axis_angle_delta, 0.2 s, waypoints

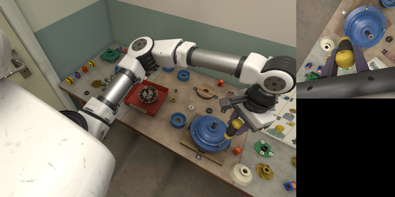R 571 -361 1029, -1 1 -100, 64 77 0, 30. Base. Camera 199 -266 1499, 54 34 -77, 53 -85 -1

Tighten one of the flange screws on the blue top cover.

position: 0.1 0.1 0.4; rotation: 0.00 0.00 1.00 23.0; gripper: 2.0
base: 0.0 0.0 0.0
